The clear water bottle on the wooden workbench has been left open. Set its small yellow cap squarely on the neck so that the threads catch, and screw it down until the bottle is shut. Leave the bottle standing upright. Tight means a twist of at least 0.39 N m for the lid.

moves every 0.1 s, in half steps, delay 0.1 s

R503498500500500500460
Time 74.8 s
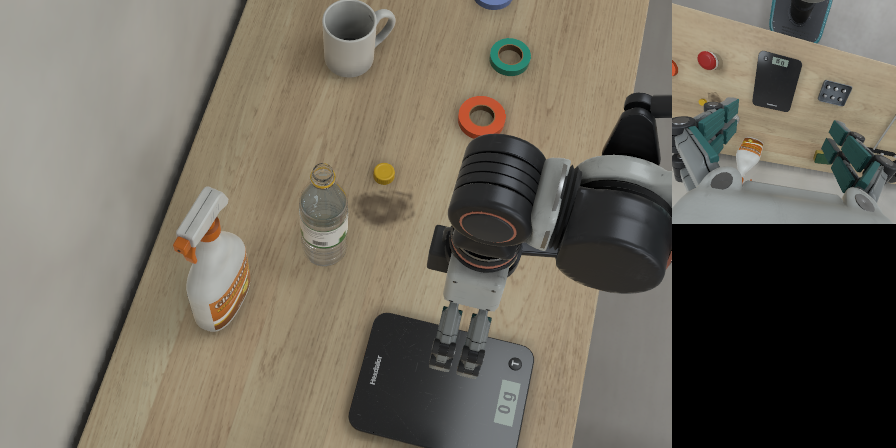C562 R538765368500600500475500403120e646660336

R501504512500494500460
R497512532500486500460
R491524559500476500460
R488536581500468500460
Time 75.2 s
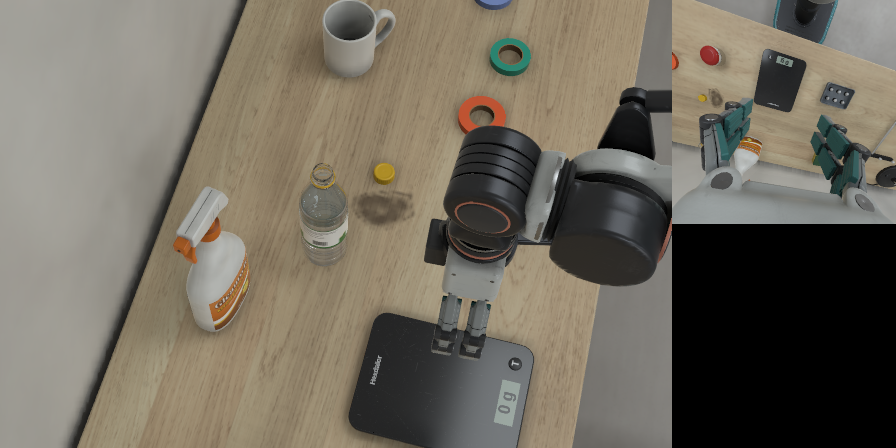C562 R537767373500600500483500402082e643660337

R486542592500462500471
R486542595501460502500
R486542592501460502500
R488544591503462500500
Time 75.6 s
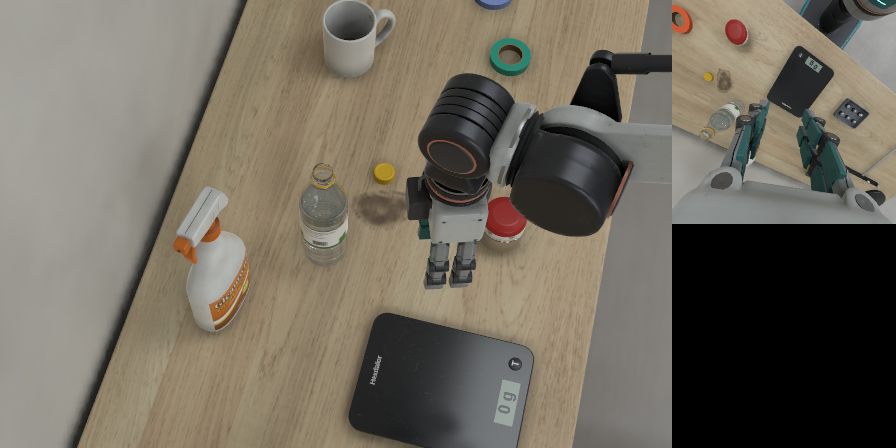C562 R533777393500600499512499401050e631662344

R486546592503462500500
R485548591500460500500
R485548588500460500500
R485550588503460500500
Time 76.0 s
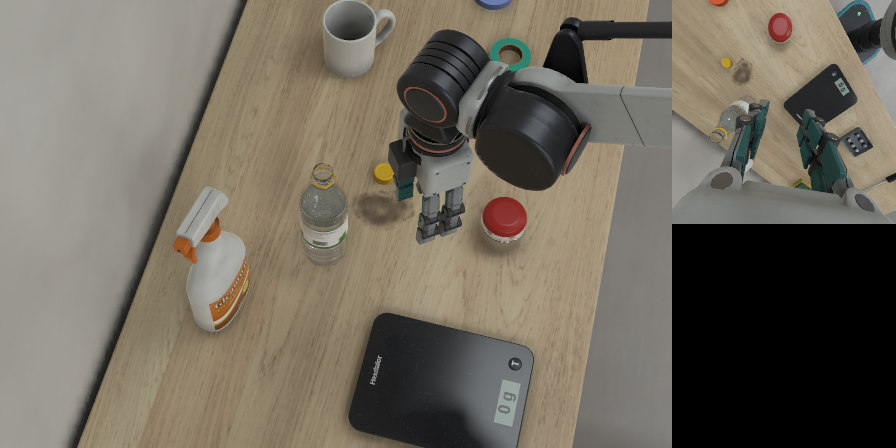C562 R529788413500600499541499409050e617667355

R487552587503460500500
R487554584503460500500
R486558582503462500500
R488560581501462502500
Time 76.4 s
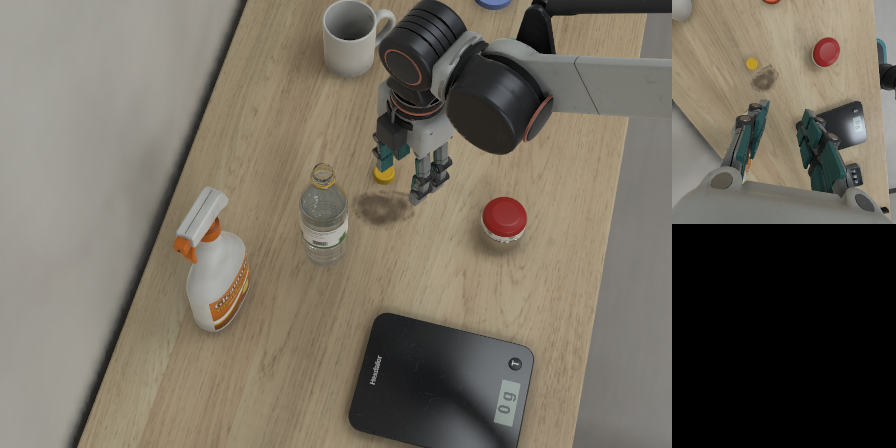C562 R526801432500600500567500426050e606675368

R487562577501460502500
R488568571503460500500
R491568562502464499500
R493564548500468500500
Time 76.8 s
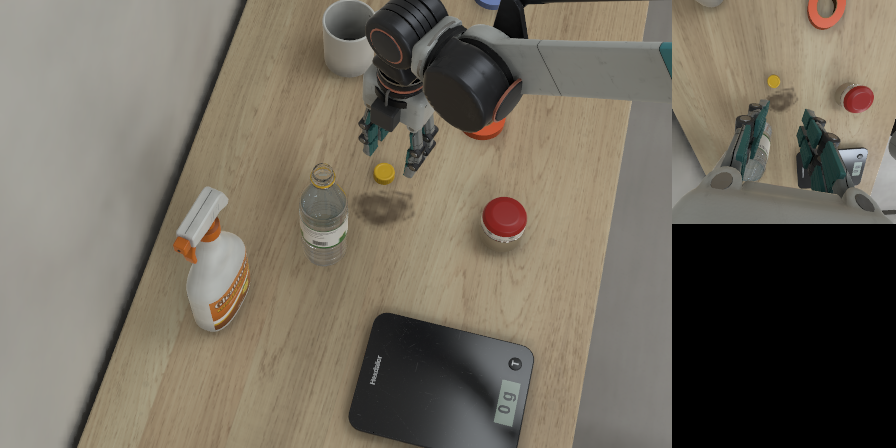C562 R523816449500600500586500449050e597687382

R495556534501474502500
R498548521501478502500
R500538510503482500500
R500528503502488499500
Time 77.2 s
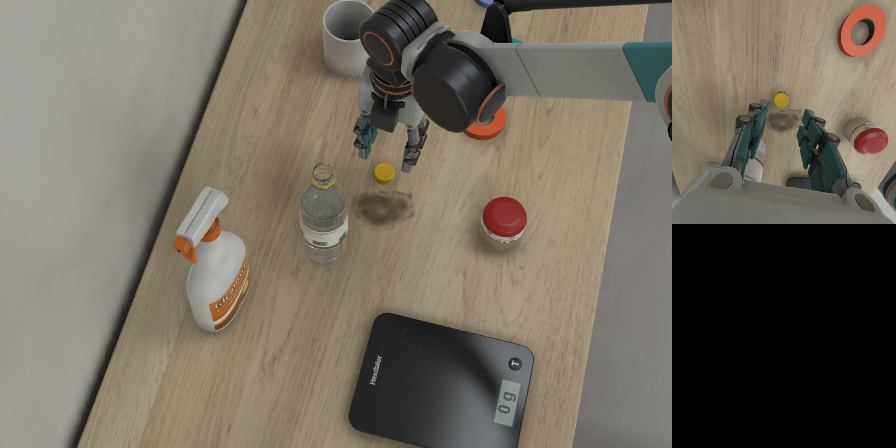C562 R522829457500600499594500467050e591698391

R500516500500492500500
R500508500
R502502499
hold
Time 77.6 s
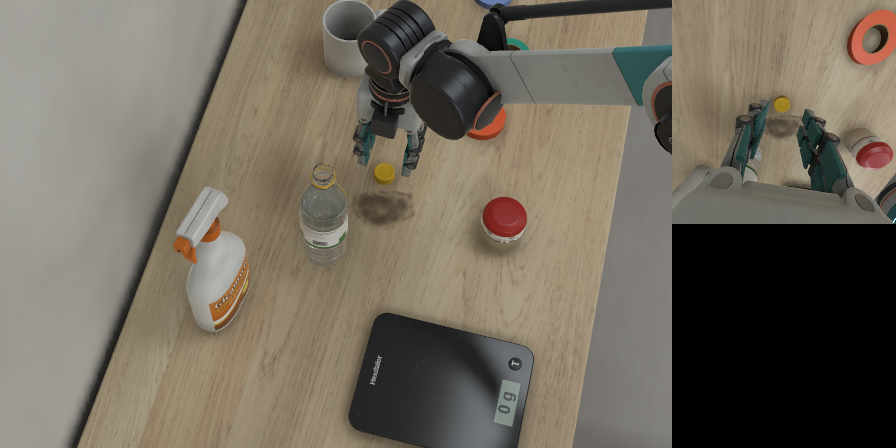C562 R521833457500600500596500472050e589701392

R500496497500498500500
hold
hold
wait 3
R504494495
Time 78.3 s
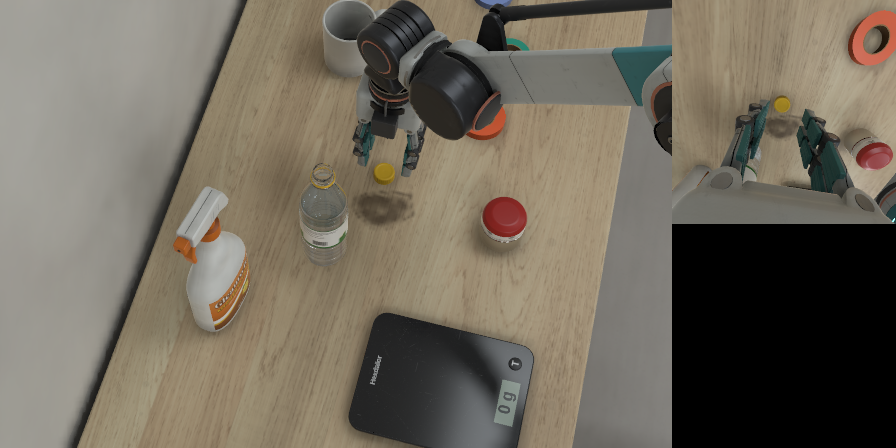C562 R521833457500600500596500472050e589701393

hold
hold
hold
R498512501
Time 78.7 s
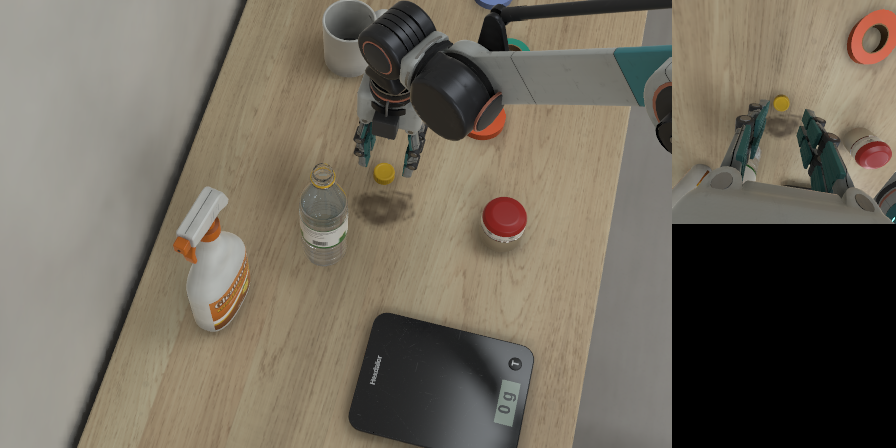C562 R522833457500600500596500472050e589701392

R498530504
R498542504
R500544503
R500536500
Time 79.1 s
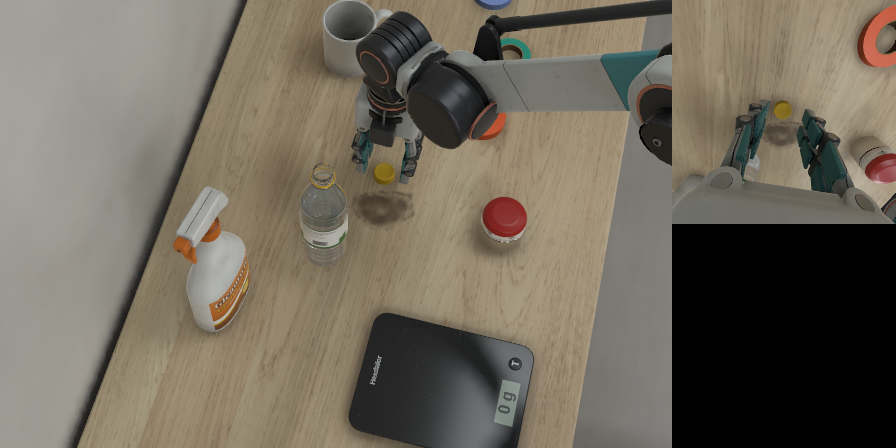C562 R521841458500600500596500472050e587705395

R502526499
R502516499
R502508499
hold
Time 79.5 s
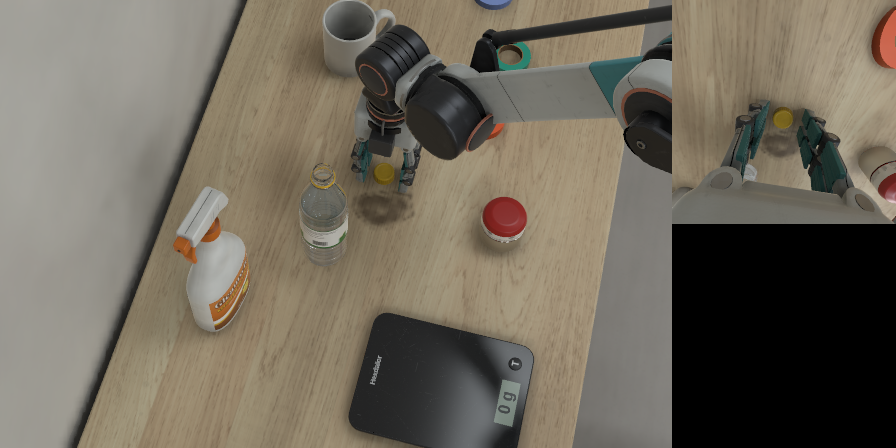C562 R521847458500600500596500472050e585710397

hold
R500496497500500500460
R500496497500500500460
R500496497501500502460
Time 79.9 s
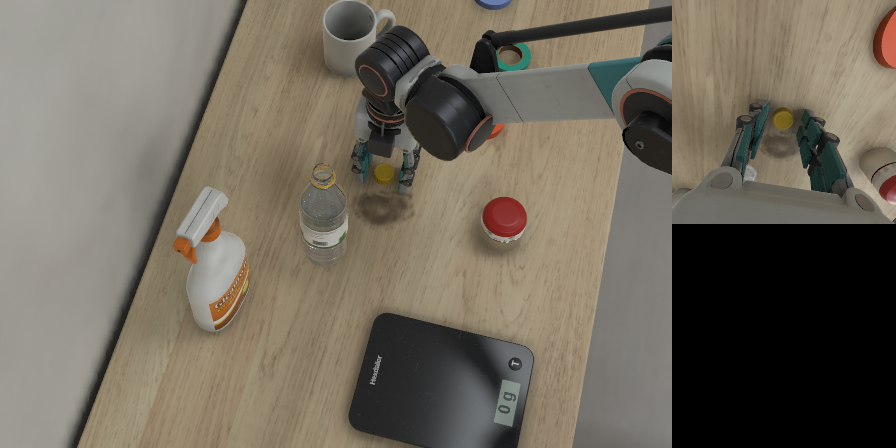C562 R521847458500600499596500472043e585710397

R502496499501500502467
hold
hold
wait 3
R502478496500494500500
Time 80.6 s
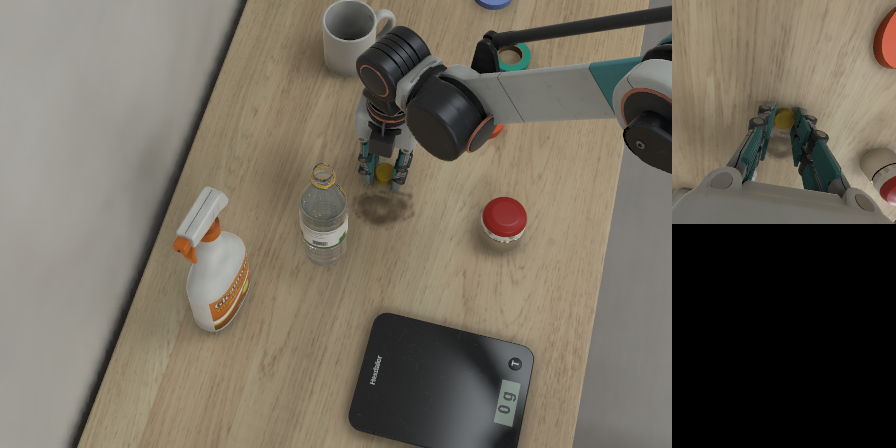C562 R521847458499600500596501472029e585710397

R502456496500486500500
R501428494500478500500
R498408494502470499500
R494402489502468499500
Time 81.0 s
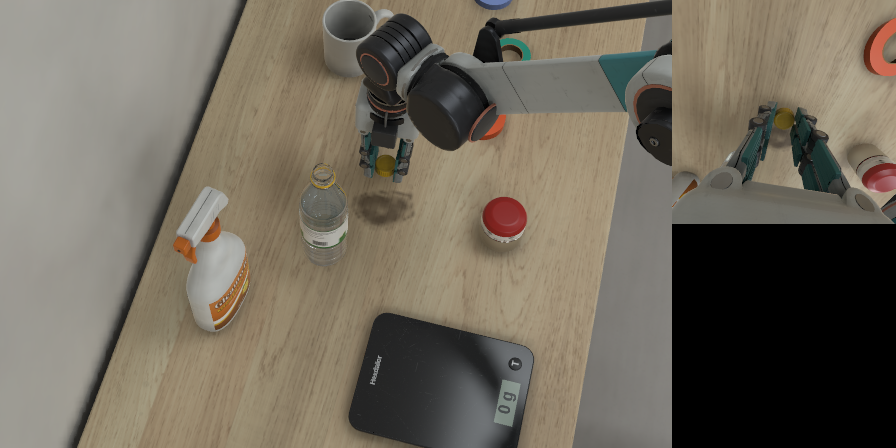C562 R521838458500600500598500482029e588705394

R492402486500468500500
R491402482500466500500
R490402480501466502500
R489402478501466502500
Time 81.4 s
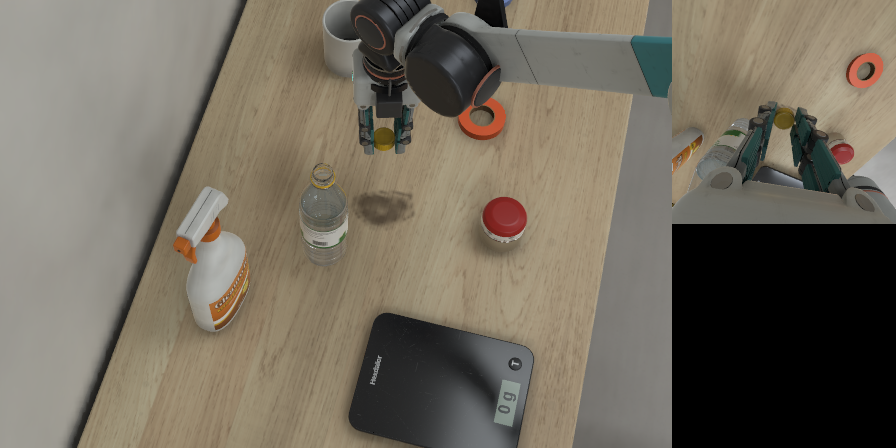C562 R519817456500600500600500507029e593693387

R487404475500466500500
R479410465500468500500
R471416454500468500500
R462432439500466500500
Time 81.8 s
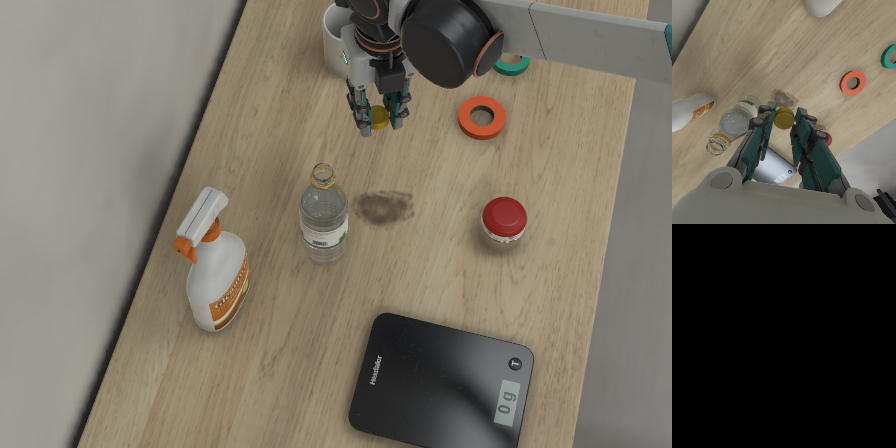C562 R516796450500600500595500532029e598685379

R456450430498466501500
R457470432500470500500
R462484439500476500500
R469494451498482501500
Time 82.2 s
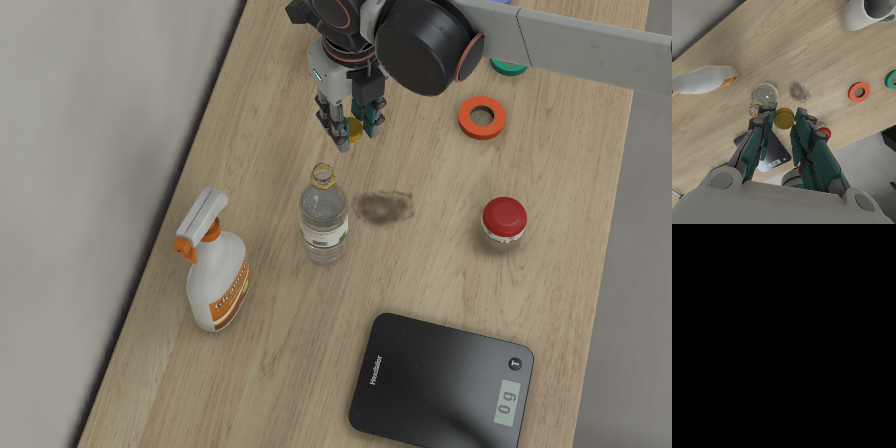C562 R507785437500600500584499554029e598681371

R478498464498486501500
R488500477498490501500
R494500485501494502500
hold
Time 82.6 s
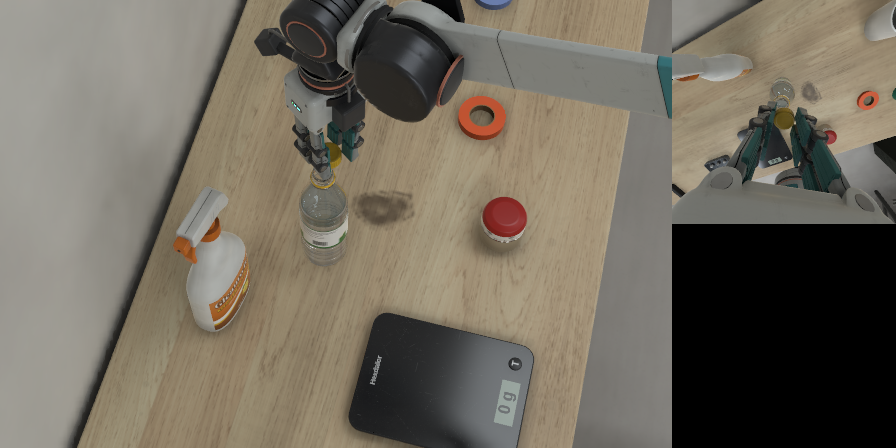C562 R501785429500600500577500563029e597681368

R500496497500500500500
hold
hold
hold
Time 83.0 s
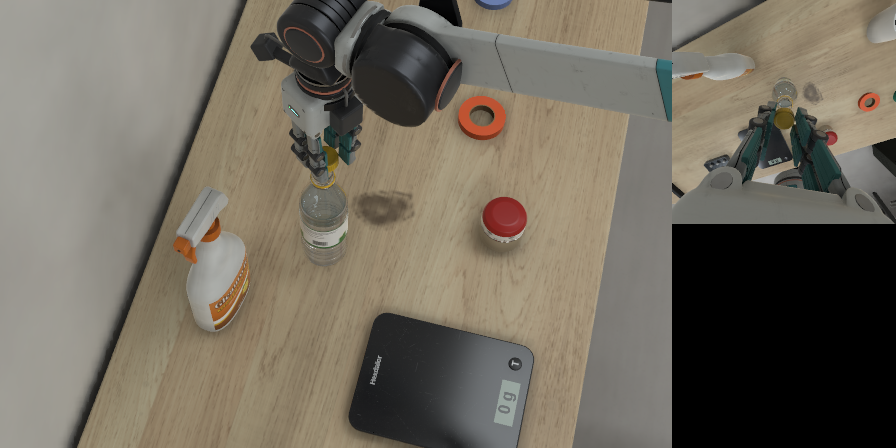C562 R500785428500600500577500564029e596681368

hold
hold
R503498500
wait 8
R500510500
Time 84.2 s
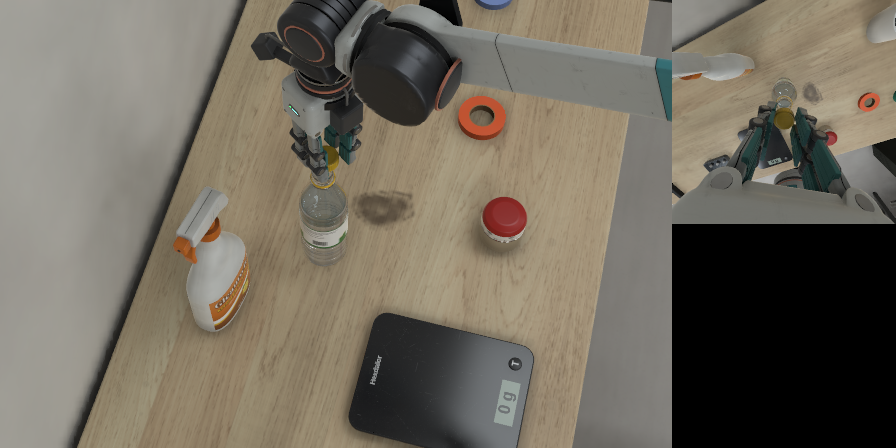C562 R501786428500600500577500564029e596681368

R497522502
R495526504
R500522503
R503516500
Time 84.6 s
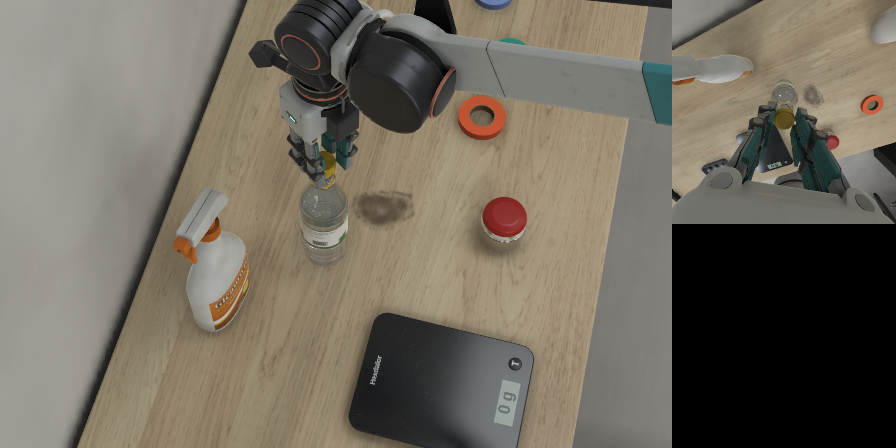C562 R500791429500600500577500564029e594683369

R502512499
R500508497
R500508497
R502510499
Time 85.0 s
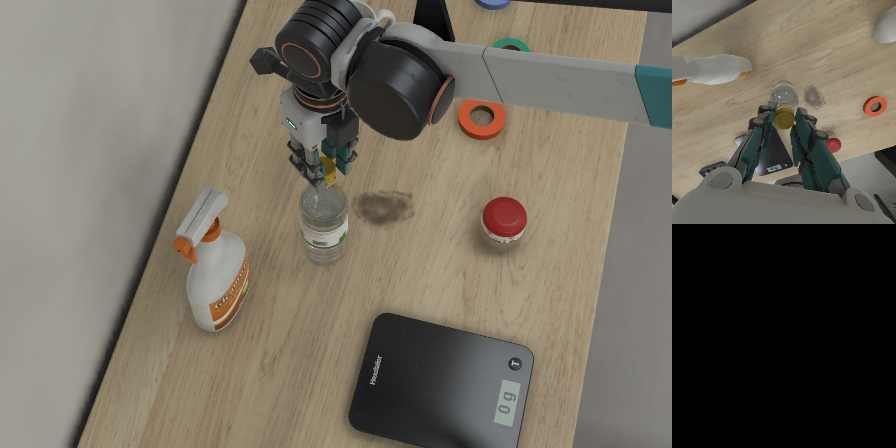C562 R500794429500600500577500564029e593684370

R502512499
R503508498
hold
hold
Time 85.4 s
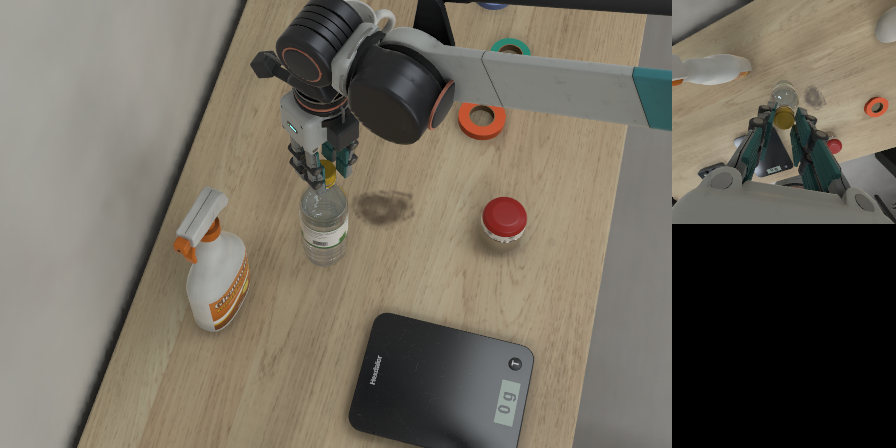C562 R500795429500600500577500564029e593684371

hold
R502506499500532500500
R502506499498568501500
R502506499498592501500
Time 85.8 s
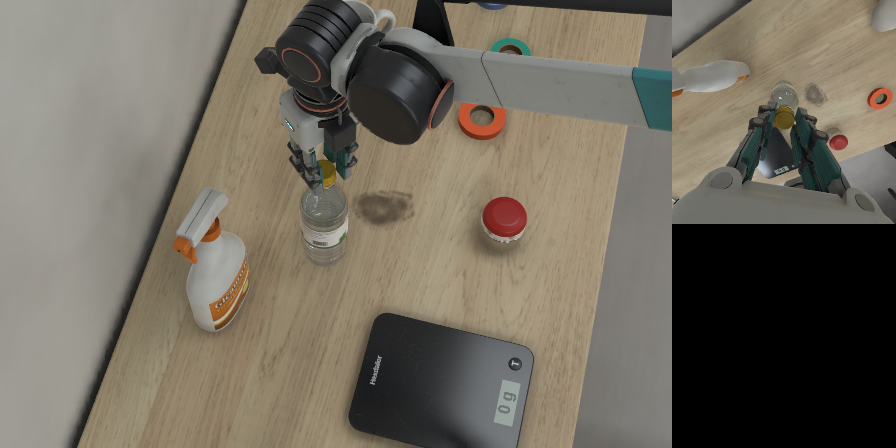C562 R500795429500600500586500550029e592684371

R502506499500604500500
R502506499500608500500
R503506498500608500500
R504506499500610500500
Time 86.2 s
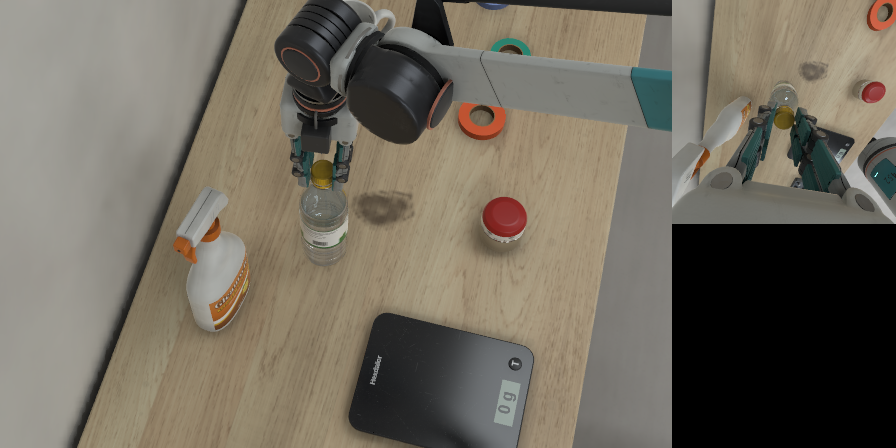C562 R499795429500600500597500475029e592685371

R503506500500610500500
R503506500500610500500
R503504498500610500500
R503504498500610500500
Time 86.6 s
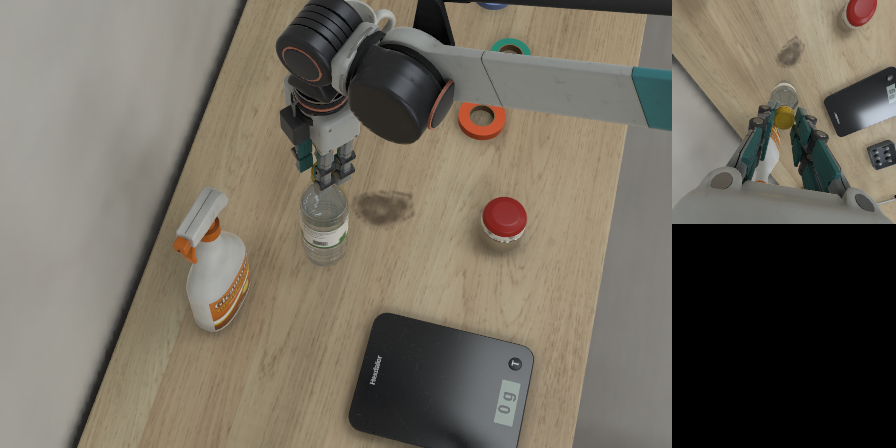C562 R499795429499600500547500412029e592684371

R503504498499610498500
R502504499499610498500
R502504499499610498500
R503504498499610498500
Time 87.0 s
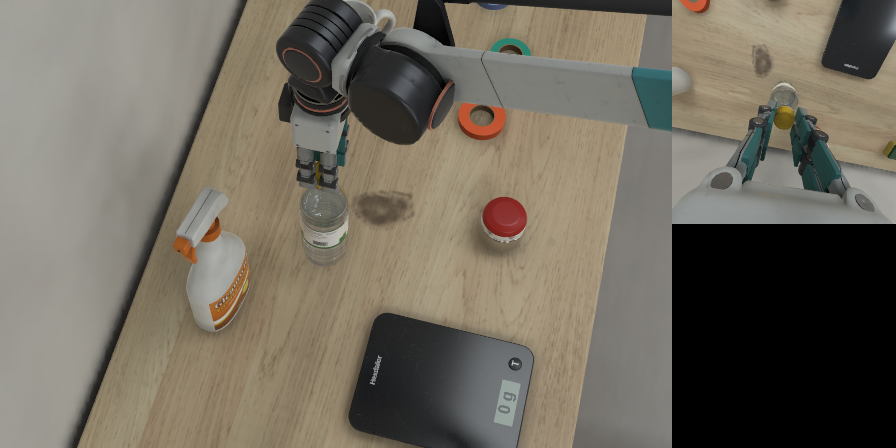C562 R499796429500600500466500406029e592684371

R503504498500610500500
R503504498500610500500
R503502498499610498500
R502502499497610500500
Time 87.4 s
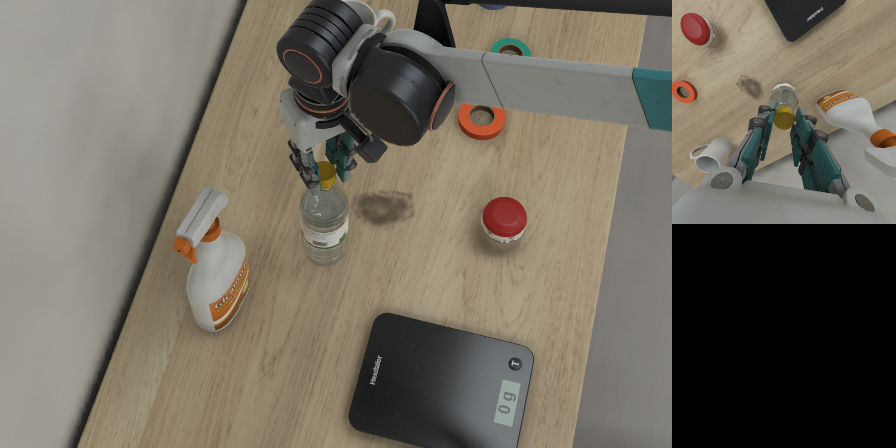C562 R500796429499600501408500461029e593684371

R502502499498606501500
R502502499500590500500
R503502498500568500513
R500502497500538500500
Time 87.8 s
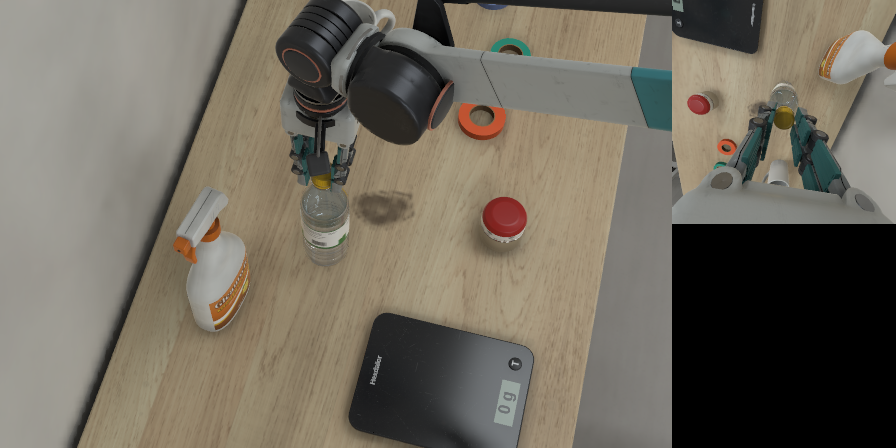C562 R500796429500600500405500532029e592685371

hold
hold
hold
hold
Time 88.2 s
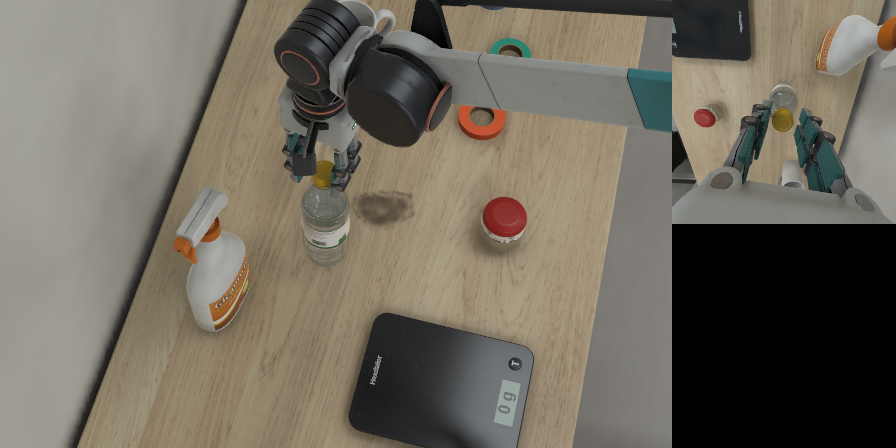C562 R499797429500600500409500542042e592685371

R504494499
R502484499
R502476499
R503480498
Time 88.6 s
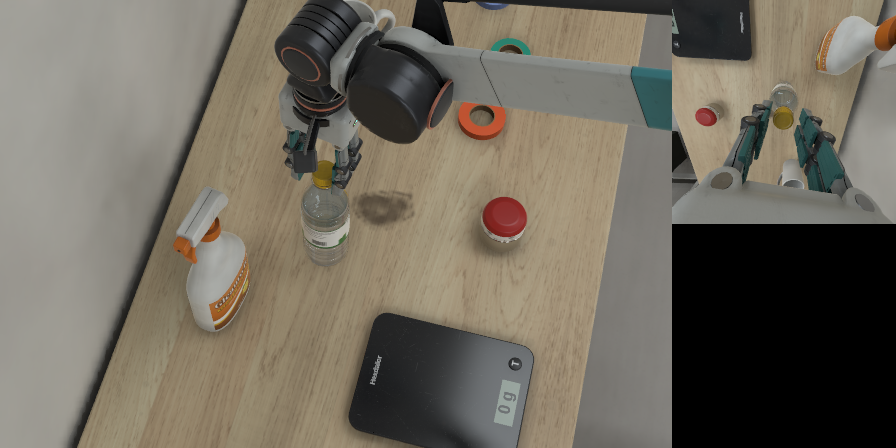C562 R499795429500600500409500542042e593684371

R503488498
hold
hold
R502498499500500500474
hold
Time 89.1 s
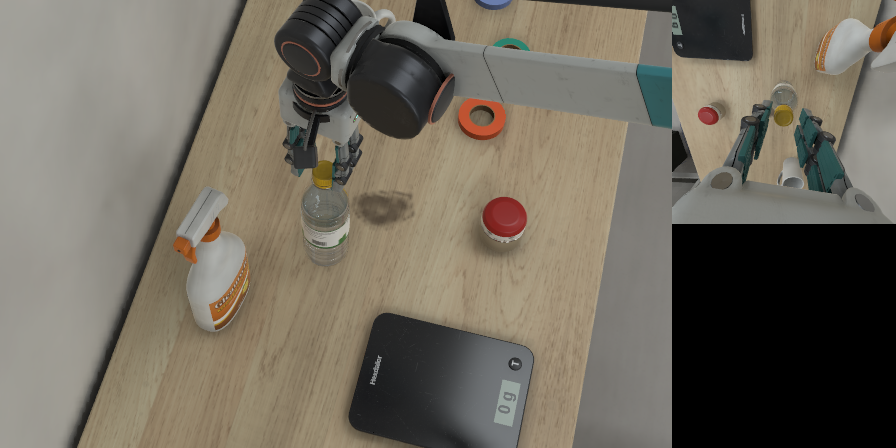C562 R500793429500600500409500542042e593683370

hold
hold
hold
hold
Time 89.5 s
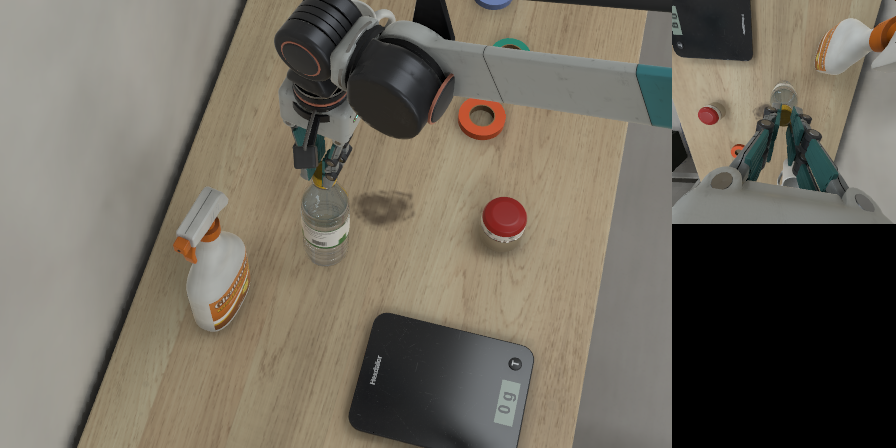C562 R500793429500600500409500542016e593684370

R502498499
R502506499
R502514499
R502510499
hold
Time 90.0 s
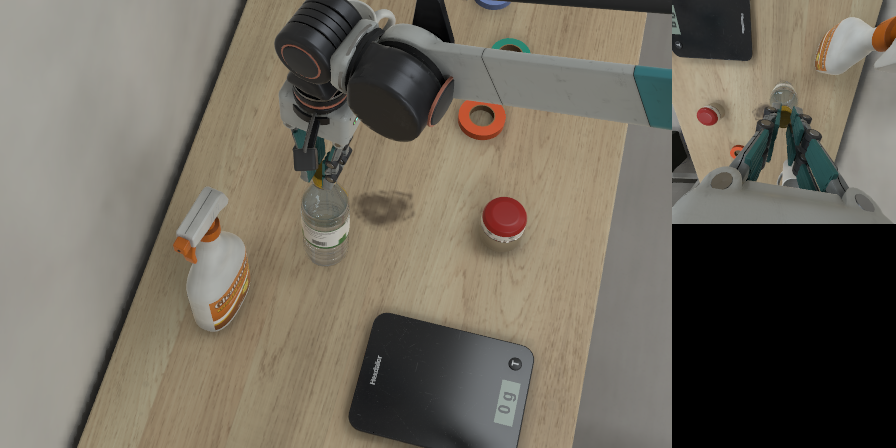C562 R500794429500600500409500542016e593684370

hold
R502520499500504500500
R502532499500510500500
R502536499500520500500
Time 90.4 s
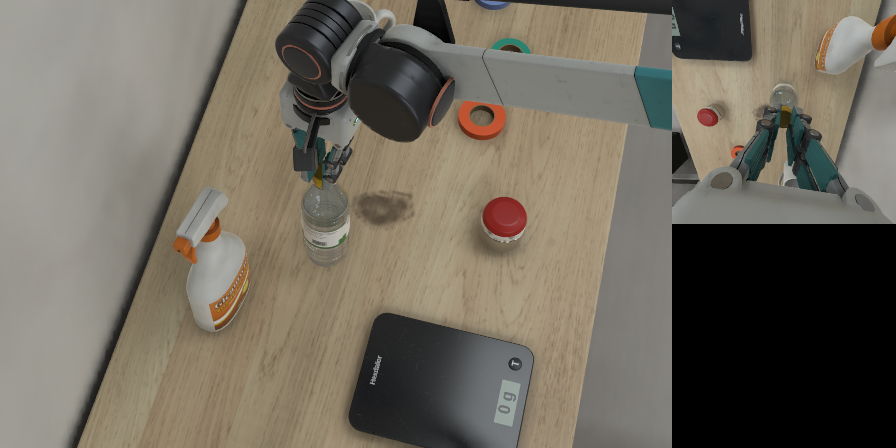C562 R500794429500600500410500544016e593684371

R500540500500530500500
R500542500498538501500
R500542500497540500500
R500542500499546498500
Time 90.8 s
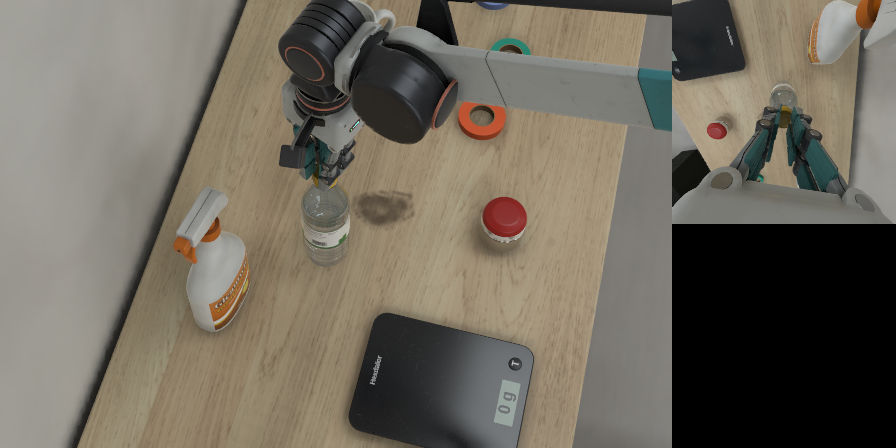C562 R500794429499600501423499563016e592684371

R500542500499550498500
R499542498497546500500
R497542500497538500500
R496542501500524500500
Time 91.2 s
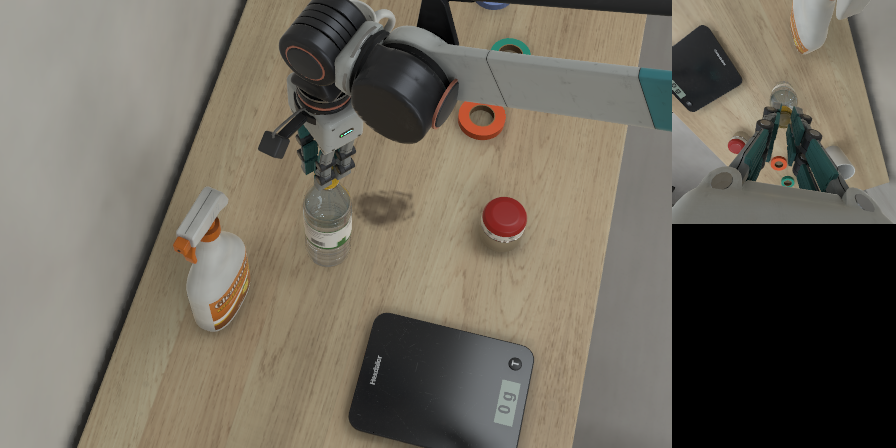C562 R500794429500600500447500585016e592685371

hold
hold
hold
R497542502498520501500
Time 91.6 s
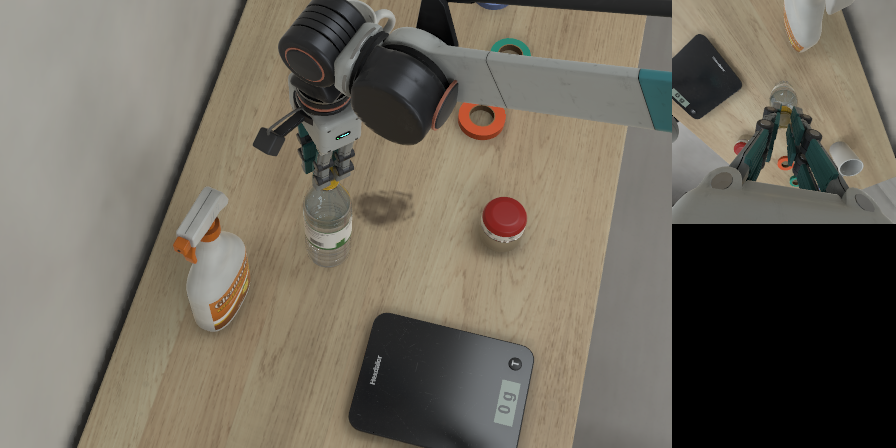C562 R500794428500600501452499588016e592685371

R497542502498536501500
R497542502500544500500
R497542502500544500500
R495542504500534500500
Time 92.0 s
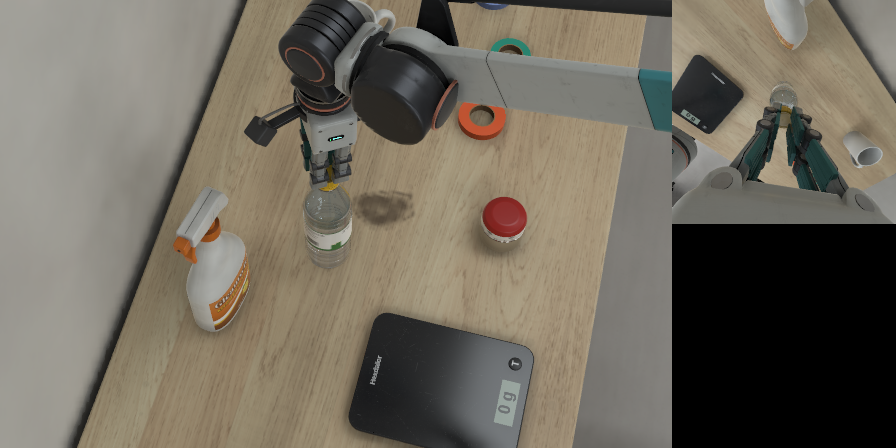C562 R500794428500600500475500597016e592685371

R496542505500522500500
R498542504500512500500
hold
hold
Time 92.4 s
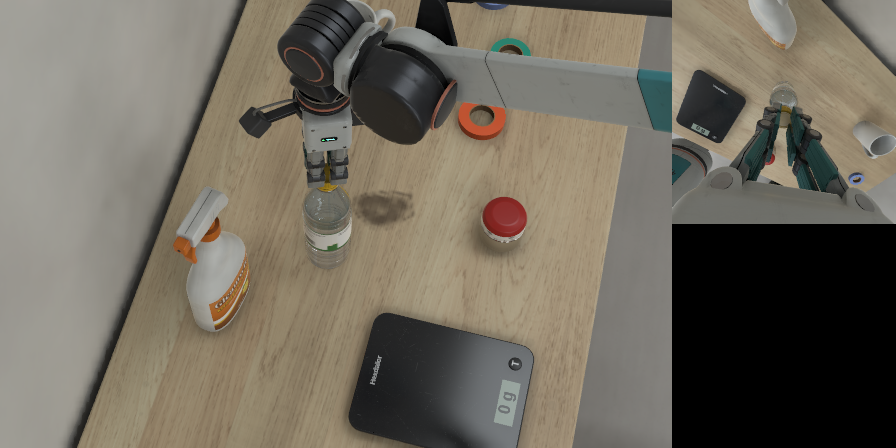C562 R500794428500600500486500599016e592685371

R500526503
R501510502
R502490499500504500500
R505468496500504500540
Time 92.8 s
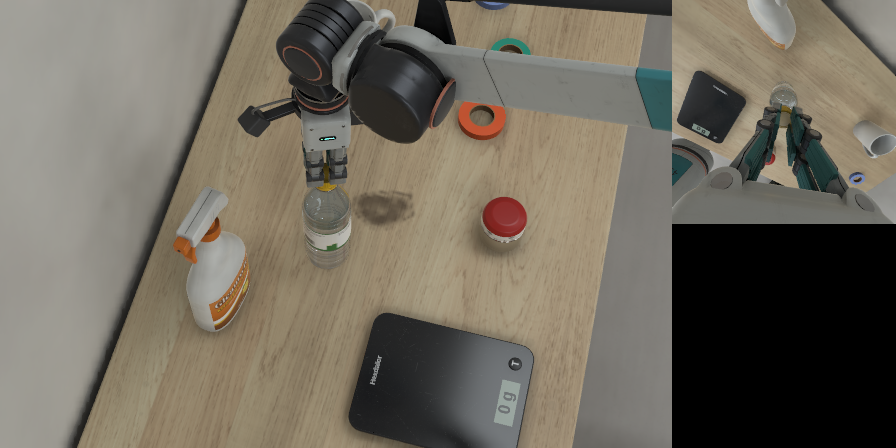C562 R500794428500600500487500599016e593684370

R512442493501502502540
R522426489501500502540
R538428477500500500537
R551438468
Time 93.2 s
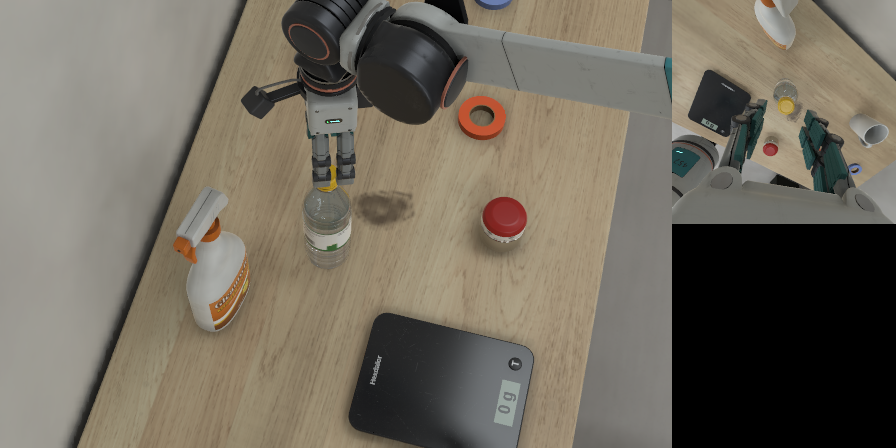C562 R503782427500600500488500599063e598679367

R549452469
R539468476
R520484487
hold
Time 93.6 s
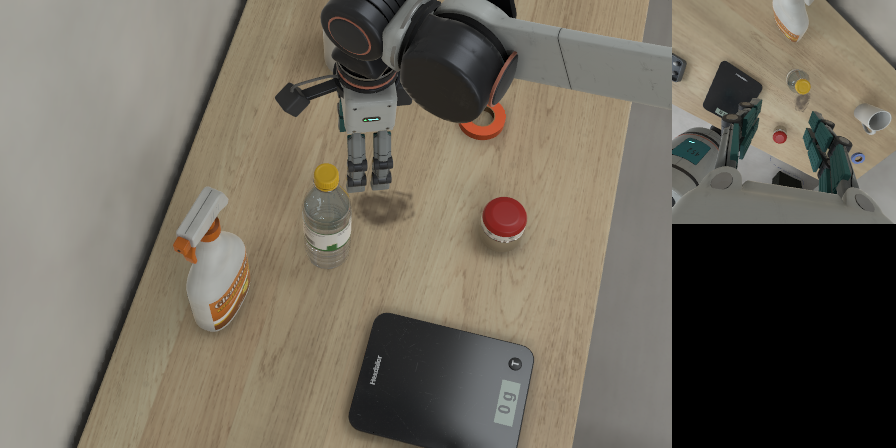C562 R512773421500600500488500599070e608672361

R502500499
hold
hold
hold
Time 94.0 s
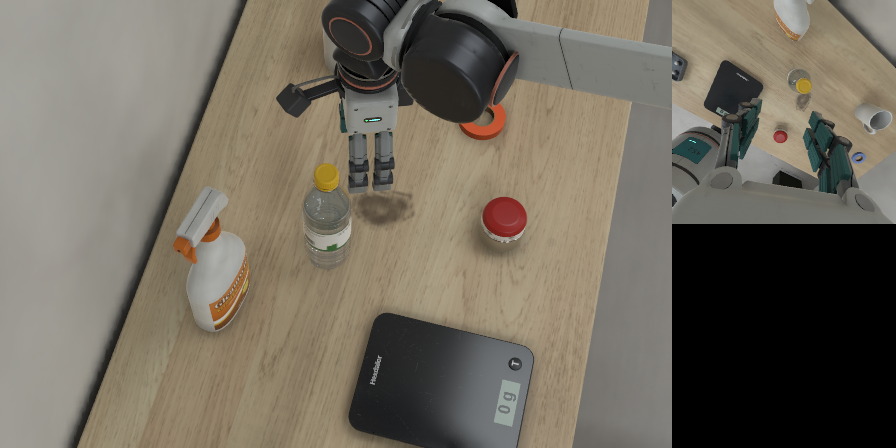C562 R512773421500600500488500599070e609672360

hold
hold
hold
hold
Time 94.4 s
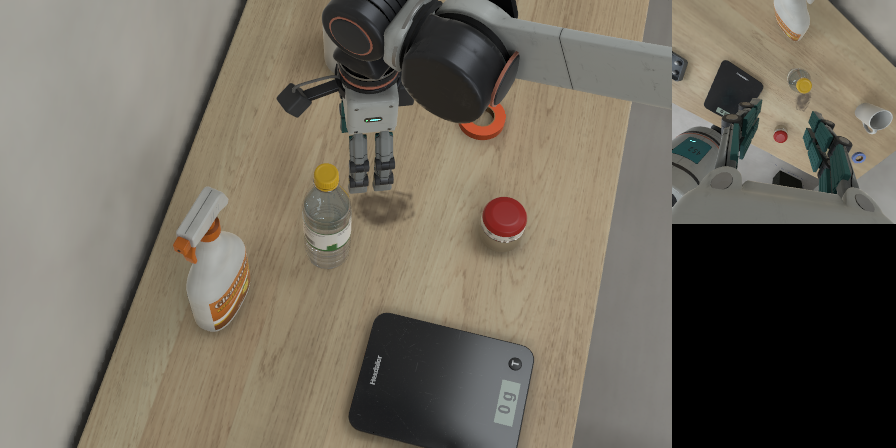C562 R512773421500600500488500599070e609672360

hold
hold
hold
hold
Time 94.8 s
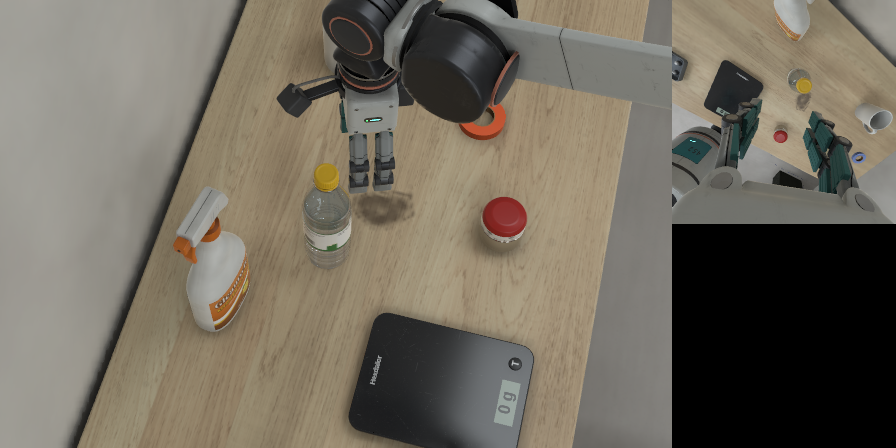C562 R512773421500600500488500599070e609672360

done
